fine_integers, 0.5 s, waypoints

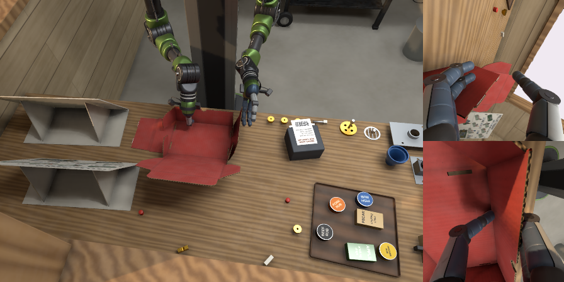R 438 -46 18, -9 1 -100, -99 7 9, 0, tips 0 -5 144, 12 9 146, -12 9 146. L 519 191 153, 92 1 -38, 37 22 90, 66, tips 0 42 145, 12 -41 146, -12 -40 147. Base. Camera 1144 141 1057, -50 -8 -86, -8 100 -4
43780,-4646,1835,21046,-22472,-1066,0,0,-548,14357,1151,883,14550,-1151,854,14583,51906,19099,15302,12927,16240,8741,6584,0,4245,14537,1152,-4120,14649,-1152,-3977,14703,0,0,0

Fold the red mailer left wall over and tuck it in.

43618,-4835,1204,20221,-21779,-2516,0,0,983,13630,1151,-917,13551,-1152,-1165,13480,53334,18816,15102,10116,17056,5518,6517,0,4287,14535,1151,-4084,14647,-1151,-4117,14666,2,-6,-8
